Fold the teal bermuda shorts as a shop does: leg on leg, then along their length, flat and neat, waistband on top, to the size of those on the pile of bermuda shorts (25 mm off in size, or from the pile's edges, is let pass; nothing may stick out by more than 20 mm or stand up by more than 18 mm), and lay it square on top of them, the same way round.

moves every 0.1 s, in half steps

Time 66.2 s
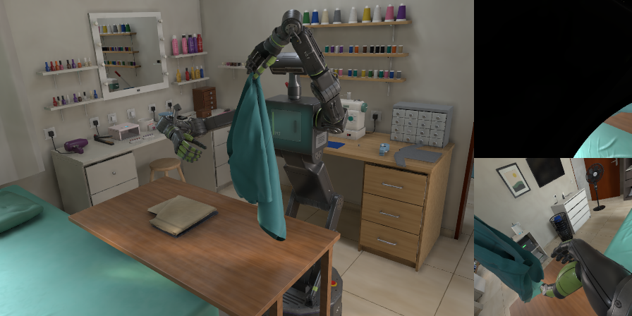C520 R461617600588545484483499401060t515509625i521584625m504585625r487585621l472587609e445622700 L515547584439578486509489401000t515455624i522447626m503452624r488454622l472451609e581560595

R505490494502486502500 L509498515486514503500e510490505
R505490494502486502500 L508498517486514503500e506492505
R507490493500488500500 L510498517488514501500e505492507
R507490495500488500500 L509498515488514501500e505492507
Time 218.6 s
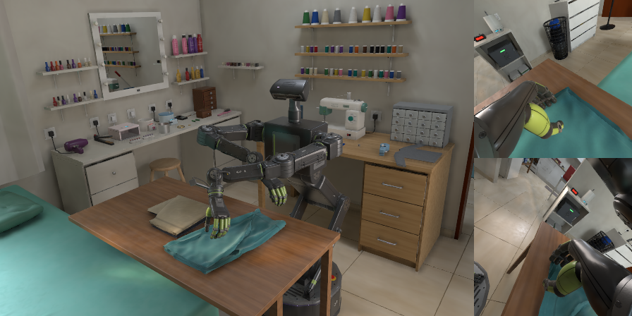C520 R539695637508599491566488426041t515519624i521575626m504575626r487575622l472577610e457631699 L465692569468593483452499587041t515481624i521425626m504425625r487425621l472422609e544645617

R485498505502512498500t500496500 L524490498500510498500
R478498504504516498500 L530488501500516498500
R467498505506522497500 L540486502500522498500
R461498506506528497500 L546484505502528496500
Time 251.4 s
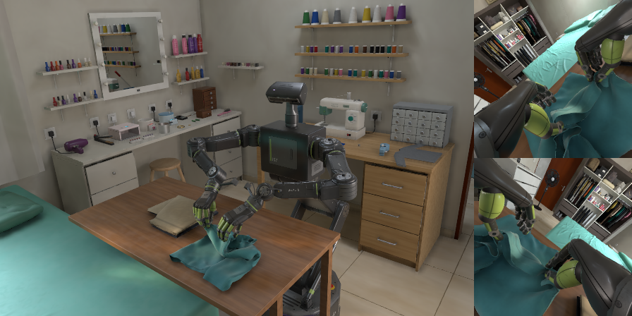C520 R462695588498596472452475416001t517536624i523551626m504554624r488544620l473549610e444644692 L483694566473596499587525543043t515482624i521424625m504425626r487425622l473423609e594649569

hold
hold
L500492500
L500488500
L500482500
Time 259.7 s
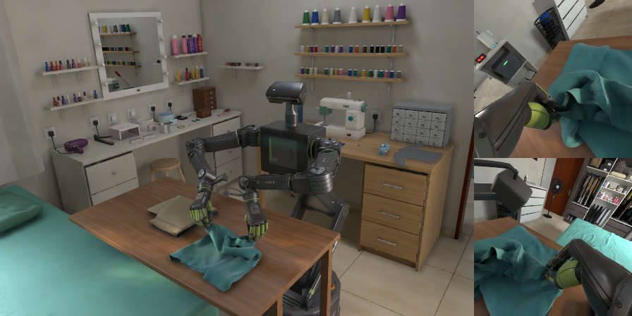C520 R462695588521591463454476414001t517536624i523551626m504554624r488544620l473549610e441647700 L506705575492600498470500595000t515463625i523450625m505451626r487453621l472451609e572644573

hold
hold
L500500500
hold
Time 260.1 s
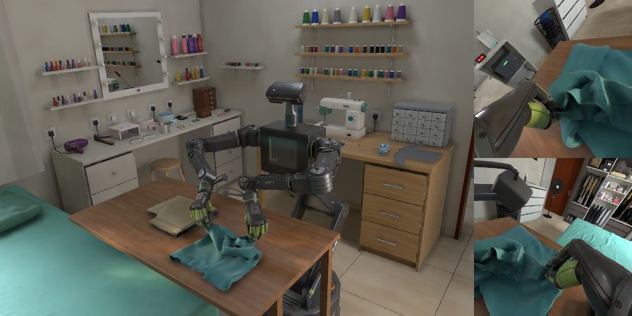C520 R462695588521591463454476414001t517536624i523551626m504554624r488544620l473549610e441647700 L506705575492600498470500595000t515463625i522450625m508450627r487453621l472451609e572644573

hold
hold
hold
hold
hold
L502500500
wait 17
R502494502 L502494500498502500500
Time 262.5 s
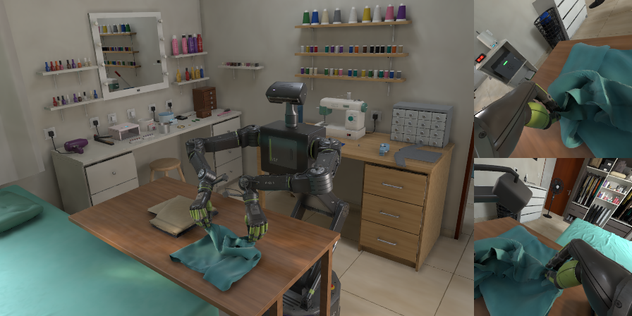C520 R462695588521591463454476414001t517536624i523551626m504554624r488544620l473549610e441647700 L506705575492600498470500595000t515463625i522450625m508450627r487453621l472451609e572644573

R502492502 L502490496498504500500
R502486504500502502500 L505482492498508500500
R501482506502504504500 L507476491498512500500
R501476506502504504500 L507466489498516500500
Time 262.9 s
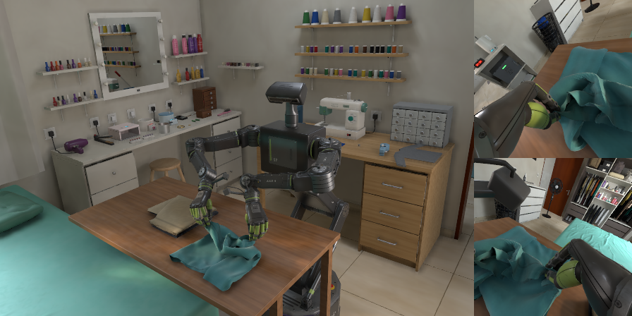C520 R462693589519591463454475415001t517536624i523551626m504554624r488544620l473549610e441646700 L506702573492600497476501597000t515463625i522450625m508450627r487453621l472451609e574642572

R501472506502504504500 L508460485496520500500
R503468506502504504500 L508456483496522498500
R501464506504504504500 L508452481496522498500e531464493
R499462506504506504500 L510450481496522500500
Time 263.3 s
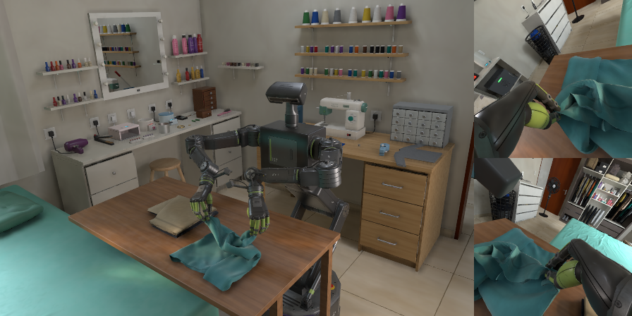C520 R462686590515592464452475416001t517536624i523551626m504554624r488544620l473549610e441642700 L508694570493600495491504600000t515463625i522450625m508450627r487453621l472451609e580636571

R501462506504506504500 L508450481494524499500
R502460504501506506500t502529487 L508450481494524497500
R500458504501504506500 L506448479494522497500
R500458504501504506500 L506446479496522500500
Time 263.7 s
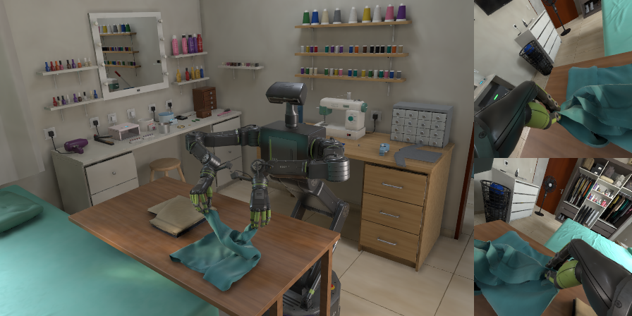C520 R462679590510593465449475418001t517536624i523551626m504554624r488544620l473549610e441638700 L509683565494600492508508599000t516463625i522450625m508450627r487453621l472451609e588630570

R500456504501506506500e505466492 L506446480494520499500
R500452504501506506500e505466492 L506444479492518501500
R498450504501506506500 L506444479492518501500
R496450502501504508500 L506442477492518503500
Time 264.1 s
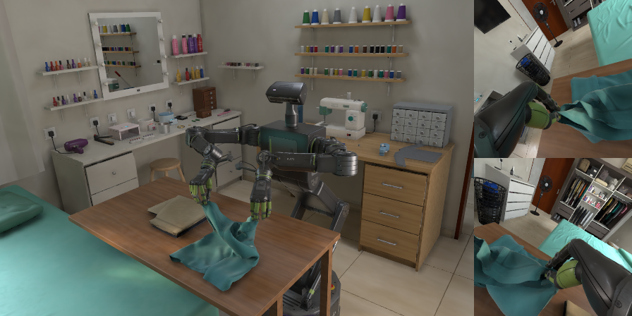C520 R461669591504594466447473420001t517536624i523551626m504554624r488544620l473549610e442631699 L510672560493599489522513597000t516463625i522450625m508450627r487453621l472451609e595626570

R496448502501504508500 L506442477490516503500
R496444500501506508500 L506440477490516501500e526478505
R496442500501506508500 L504438476490516501500e526478505
R494442499501506508500 L504438476490516503500e526484505
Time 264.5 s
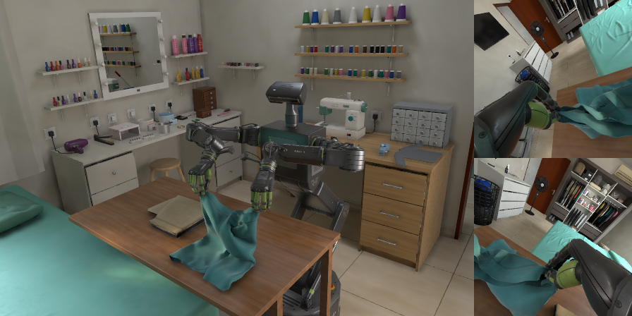C520 R459658590497594467446471421001t517536624i523551626m504554624r488544620l473549610e444625697 L511659554490598483534520592000t516463625i522450625m508450627r487453621l472451609e601622571

R492442497501506508500 L504438476492518503500e524486504
R494442497501504506500 L502438478492518501500
R494438497499504508500 L500436478490516501500
R494440497499506508500 L500438480490516503500
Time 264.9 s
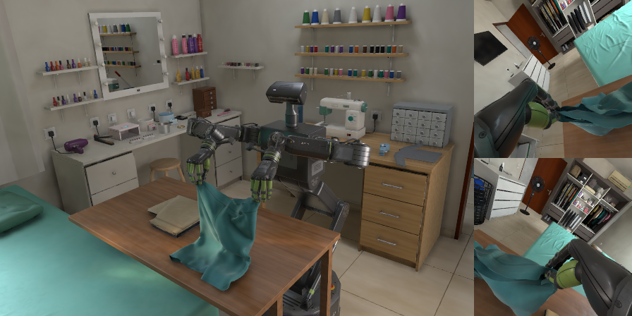C520 R458646589491594468445468423001t517536624i523551626m504554624r488544620l473549610e446618695 L511647548486597478545526585000t516463625i522450625m508450627r487453621l472451609e605619572

R494440497501506508500 L500438480492516503500
R496440496499504508500 L500438482492514503500
R495440493497504508500 L498438484492510503500
R495442493495504508500 L498438484491506505500e499482506
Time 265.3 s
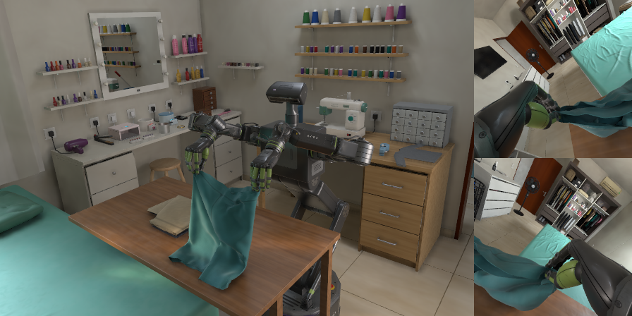C520 R456634588484593468444464425001t517536624i523551626m504554624r488544620l473549610e449612693 L511634543482595473553532579000t516463625i522450625m508450627r487453621l472451609e607617572

R492440495495502506500 L496438483491504505500e497478508
R493440493495502506500 L495438485491502505500
R491438493495502508500 L495438485493502505500
R491440491495502508500 L495438485493504507500
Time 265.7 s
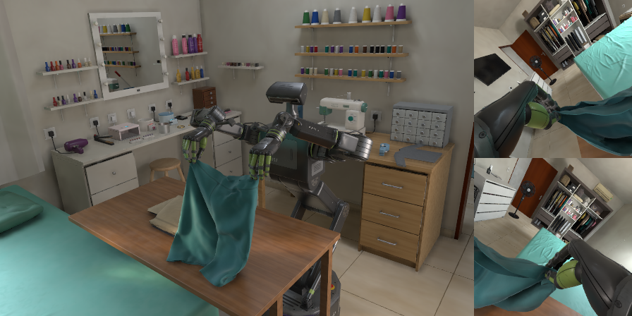C520 R454621585479591465444459428001t517536624i523552626m504554624r488544620l473549610e452607691 L510621539478592469553538576000t516463625i522450625m508450627r487453621l472451609e606613574

R491438489495502508500 L495438485491504507500
R491438489495502508500 L498438484491502505500
R489436489493502507500 L495438485491502505500
R487438489493502507500 L493438487491504505500
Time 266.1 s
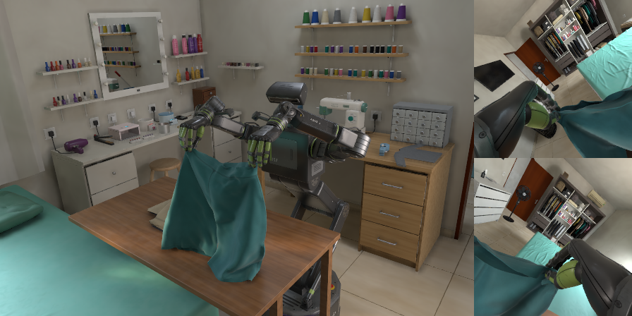C520 R452609582474589462445454430001t517536624i523552626m504554624r488544620l473549610e457602688 L508608535474590464553544572000t516463625i522450625m508450627r487453621l472451609e604610575

R487438489495502508500 L493438487493504507500e487478509
R487438489495502506500 L495440487493504507500
R489440489495502506500 L495444489493502505500
R491450491495502506500 L495452491494502503500
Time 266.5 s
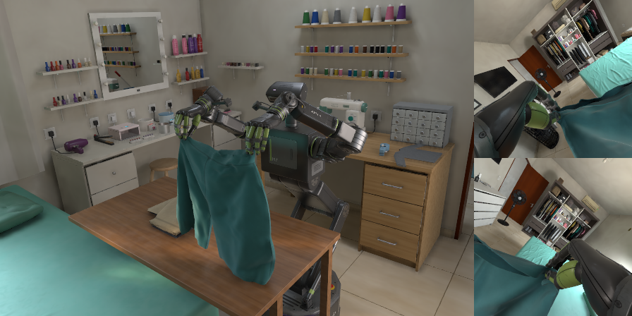C520 R449596578470586460447450432001t517536624i523552626m504554624r488544620l473549610e462598684 L507596531469587461553550569000t516463625i522450625m508450627r487453621l472451609e601605577

R491460493495502506500 L492458495494502503500
R492470495 L494470497
R496480498 L496480502498500502500
R498488502500502502500 L500490502
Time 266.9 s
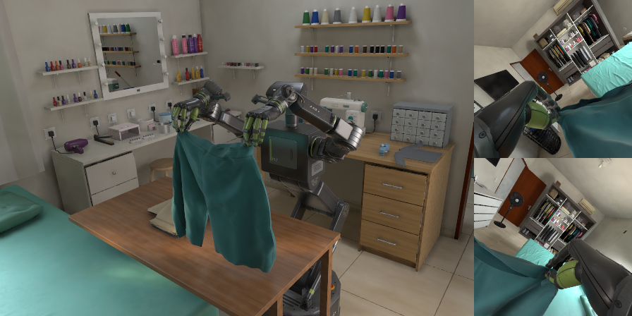C520 R448590576468585459447447433001t517536624i523552626m504554624r488544620l473549610e465596681 L506590530467585459553552567000t516463625i522450625m508450627r487453621l472451609e598603578

hold
L502496504
hold
hold
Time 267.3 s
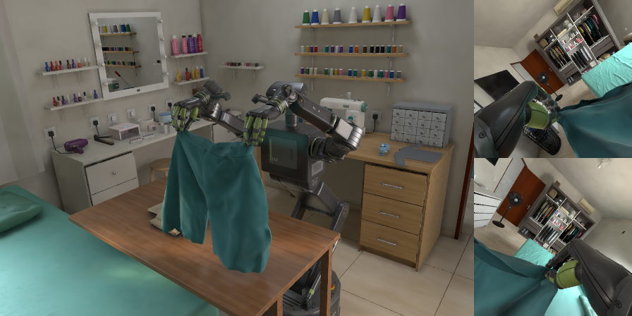C520 R447589576467585459447447434001t517536624i523552626m504554624r488544620l473549610e466596681 L506590530467585459553553567000t516463625i522450625m508450627r487453621l472451609e598603578

hold
R499498506 L500496504
R499498508 L499496506
hold
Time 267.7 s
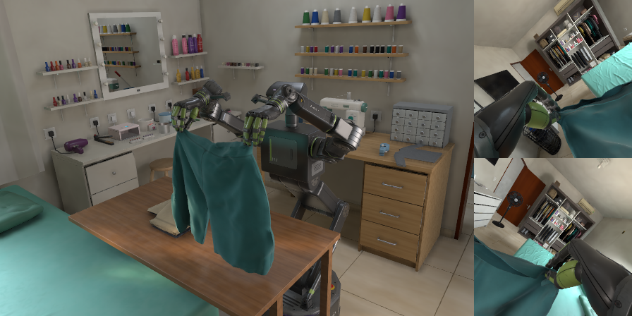C520 R447589577467585459447447434001t517536624i523552626m504554624r488544620l473549610e466596682 L505589530467585459553553567000t516463625i522450625m508450627r487453621l472451609e598603578

hold
R500496504
hold
hold
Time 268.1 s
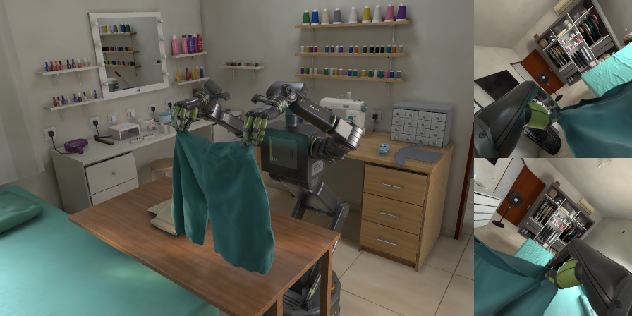C520 R447589577467585459447447434001t517536624i523552626m504554624r488544620l473549610e466596682 L505589530467585459553553567000t516463625i522450625m508450627r487453621l472451609e598603578

hold
hold
hold
hold
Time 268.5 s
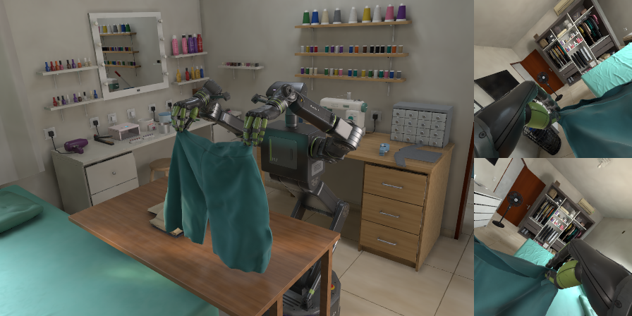C520 R447589577467585459447447434001t517536624i523552626m504554624r488544620l473549610e466596682 L505589530467585459553553567000t516463625i522450625m508450627r487453621l472451609e598603578

hold
hold
hold
hold
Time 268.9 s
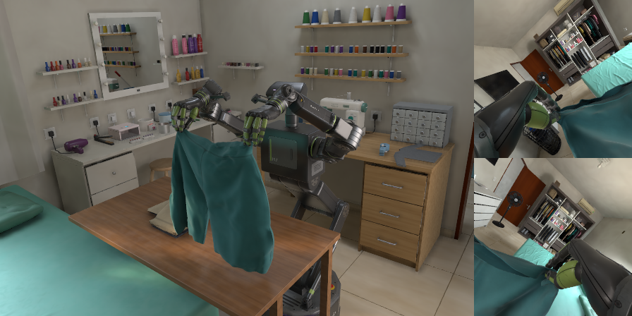C520 R447589577467585459447447434001t517536624i523552626m504554624r488544620l473549610e466596682 L505589530467585459553553567000t516463625i522450625m508450627r487453621l472451609e598603578

hold
hold
hold
hold
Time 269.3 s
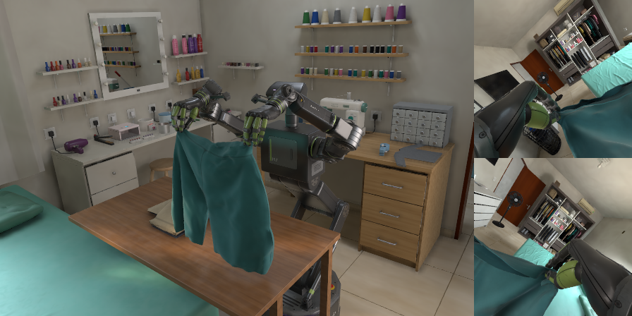C520 R447589577467585459447447434001t517536624i523552626m504554624r488544620l473549610e466596682 L505589530467585459553553567000t516463625i522450625m508450627r487453621l472451609e598603578

hold
hold
hold
hold
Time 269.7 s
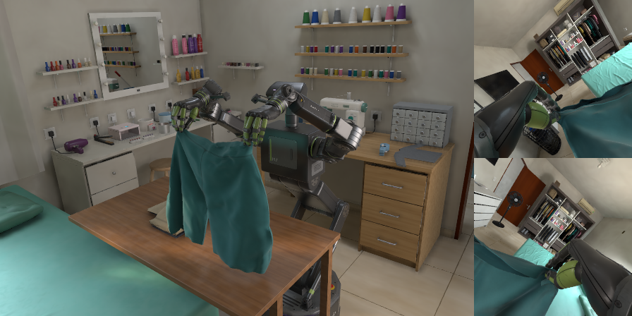C520 R447589577467585459447447434001t517536624i523552626m504554624r488544620l473549610e466596682 L505589530467585459553553567000t516463625i522450625m508450627r487453621l472451609e598603578

hold
hold
hold
hold
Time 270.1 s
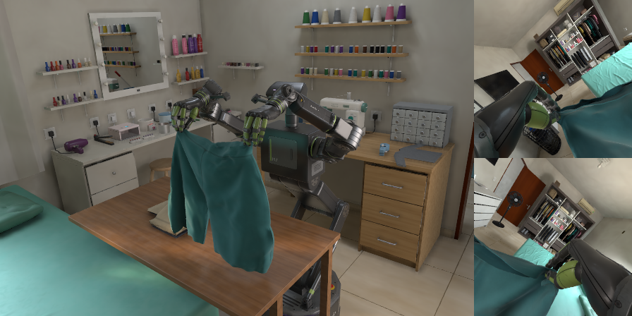C520 R447589577467585459447447434001t517536624i523552626m504554624r488544620l473549610e466596682 L505589530467585459553553567000t516463625i522450625m508450627r487453621l472451609e598603578

hold
hold
hold
hold
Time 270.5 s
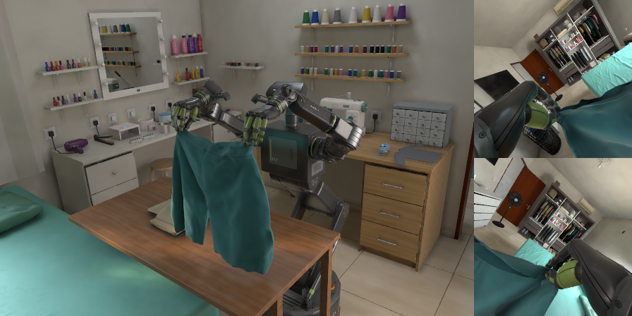C520 R447589577467585459447447434001t517536624i523552626m504554624r488544620l473549610e466596682 L505589530467585459553553567000t516463625i522450625m508450627r487453621l472451609e598603578

hold
hold
hold
hold
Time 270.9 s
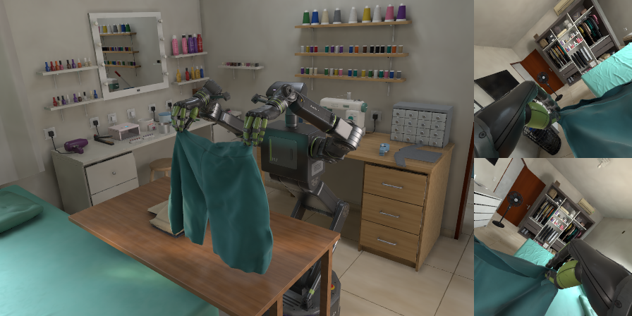C520 R447589577467585459447447434001t517536624i523552626m504554624r488544620l473549610e466596682 L505589530467585459553553567000t516463625i522450625m508450627r487453621l472451609e598603578

hold
hold
hold
hold
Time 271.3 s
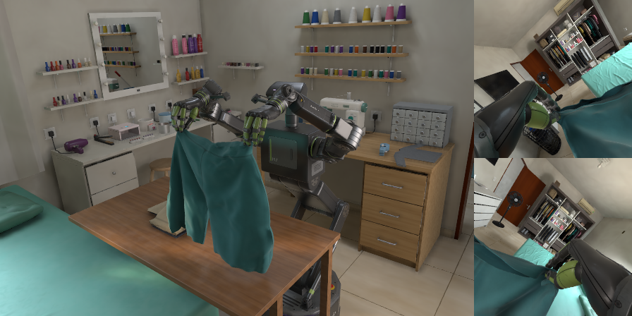C520 R447589577467585459447447434001t517536624i523552626m504554624r488544620l473549610e466596682 L505589530467585459553553567000t516463625i522450625m508450627r487453621l472451609e598603578

hold
hold
hold
hold
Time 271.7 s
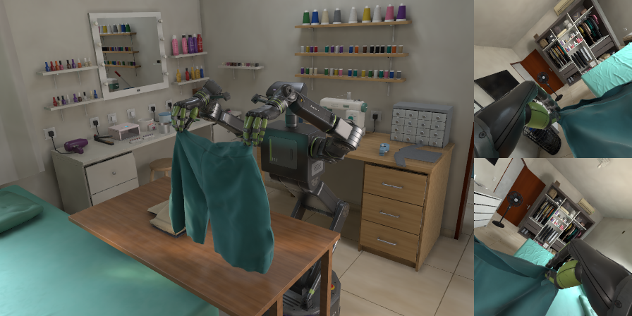C520 R447589577467585459447447434001t517536624i523552626m504554624r488544620l473549610e466596682 L505589530467585459553553567000t516463625i522450625m508450627r487453621l472451609e598603578

hold
hold
hold
hold
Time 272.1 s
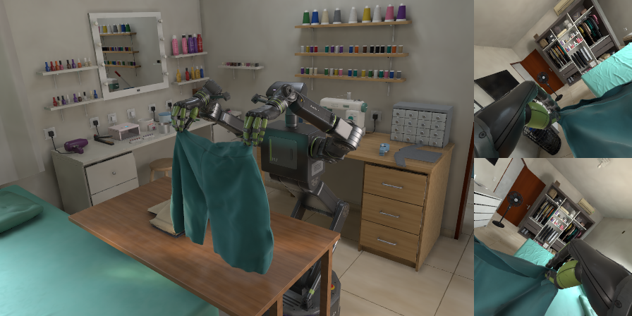C520 R447589577467585459447447434001t517536624i523552626m504554624r488544620l473549610e466596682 L505589530467585459553553567000t516463625i522450625m508450627r487453621l472451609e598603578

hold
hold
hold
hold
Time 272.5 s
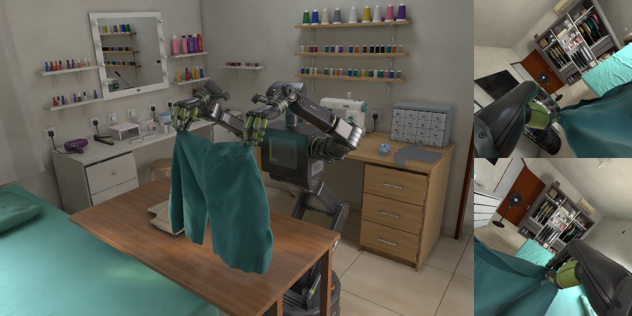C520 R447589577467585459447447434001t517536624i523552626m504554624r488544620l473549610e466596682 L505589530467585459553553567000t516463625i522450625m508450627r487453621l472451609e598603578

hold
hold
hold
hold
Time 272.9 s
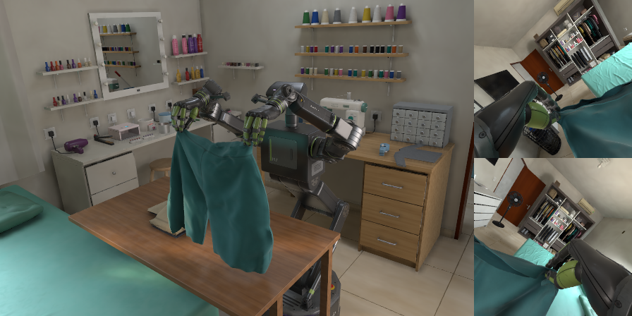C520 R447589577467585459447447434001t517536624i523552626m504554624r488544620l473549610e466596682 L505589530467585459553553567000t516463625i522450625m508450627r487453621l472451609e598603578

hold
hold
hold
hold
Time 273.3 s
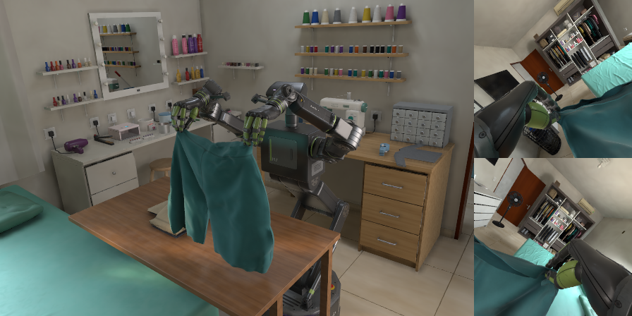C520 R447589577467585459447447434001t517536624i523552626m504554624r488544620l473549610e466596682 L505589530467585459553553567000t516463625i522450625m508450627r487453621l472451609e598603578

hold
hold
hold
hold
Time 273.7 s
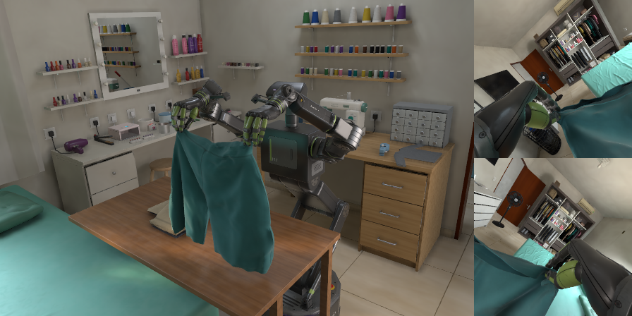C520 R447589577467585459447447434001t517536624i523552626m504554624r488544620l473549610e466596682 L505589530467585459553553567000t516463625i522450625m508450627r487453621l472451609e598603578

hold
hold
hold
hold
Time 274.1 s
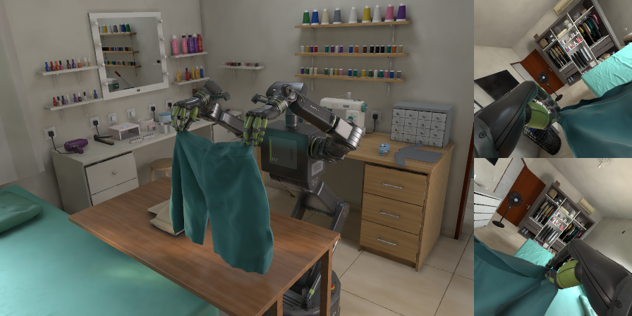C520 R447589577467585459447447434001t517536624i523552626m504554624r488544620l473549610e466596682 L505589530467585459553553567000t516463625i522450625m508450627r487453621l472451609e598603578

hold
hold
hold
hold
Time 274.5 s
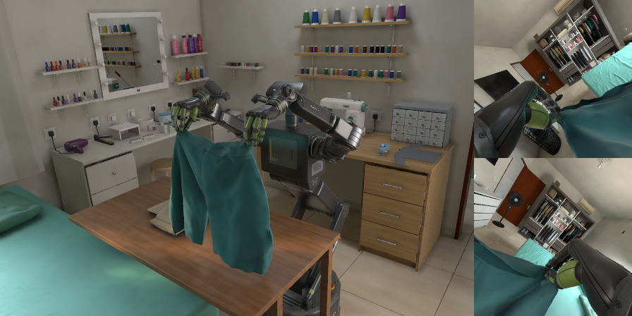C520 R447589577467585459447447434001t517536624i523552626m504554624r488544620l473549610e466596682 L505589530467585459553553567000t516463625i522450625m508450627r487453621l472451609e598603578

hold
hold
hold
hold
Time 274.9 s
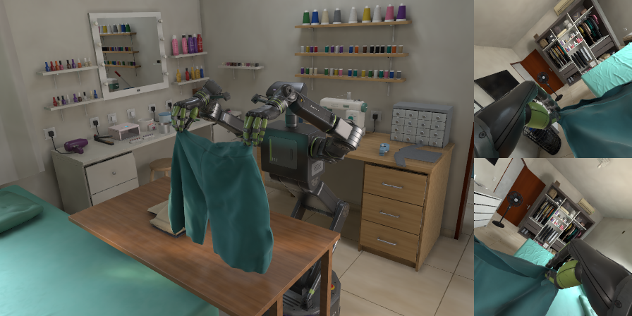C520 R447589577467585459447447434001t517536624i523552626m504554624r488544620l473549610e466596682 L505589530467585459553553567000t516463625i522450625m508450627r487453621l472451609e598603578

hold
hold
hold
hold
R500498504
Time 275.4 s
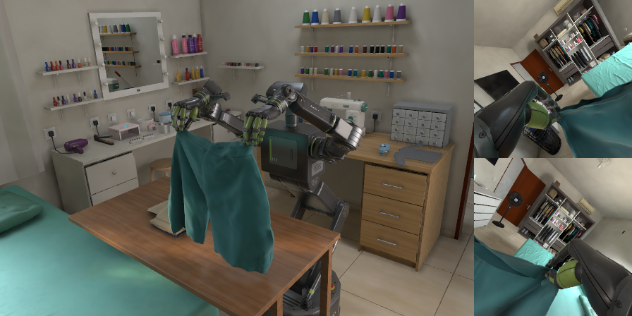C520 R447589577467585459447447434001t517536624i523552626m504554624r488544620l473549610e466596682 L505589530467585459553553567000t516463625i522450625m508450627r487453621l472451609e598603578

Re494494503 Le504494498
Re489488505 Le509488495
Re487484507 L500498504e511486493
Re487486507 Le509488493
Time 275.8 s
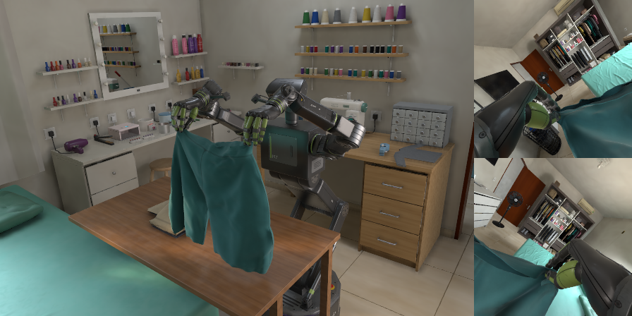C520 R447589577467585459447447434001t517536624i523552626m504554624r488544620l473549610e464593683 L505590530467585459553553567000t516463625i522450625m508450627r487453621l472451609e600601577

Re485482507 Le511486493
Re485480507 Le513482491
Re483478506 Le513480491
R502500504e483478506 L502498502e511480491
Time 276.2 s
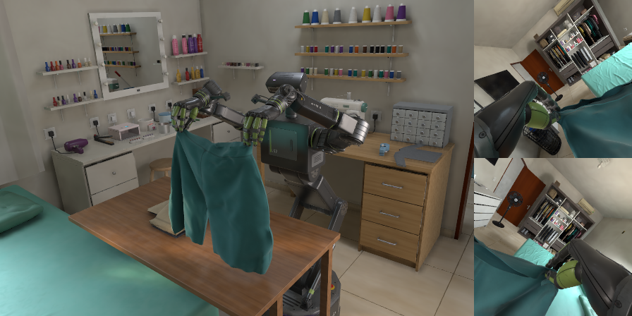C520 R447589577467585459447447434001t517536624i523552626m504554624r488544620l473549610e460589684 L505590530467585459553553567000t516463625i522450625m508450627r487453621l472451609e603597575

Re485476507 Le511478491
Re485476505 Le511478493
Re485476505 Le509476493
Re487474505 L500496504e509476493
